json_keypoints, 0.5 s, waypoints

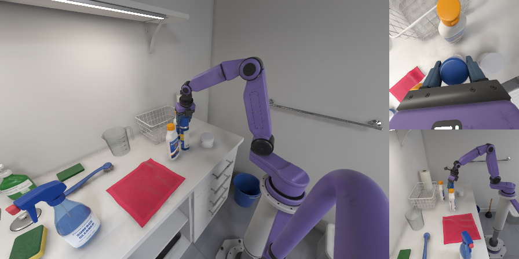R 545 5 195, 33 -13 -94, -35 -94 0, 57. Camera 40 473 547, 57 -64 -51, -75 -67 0
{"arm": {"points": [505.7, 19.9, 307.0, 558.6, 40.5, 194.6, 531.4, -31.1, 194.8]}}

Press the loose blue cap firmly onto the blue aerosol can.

{"arm": {"points": [505.2, 19.6, 293.1, 556.3, 35.6, 180.7, 532.7, -26.8, 180.9]}}
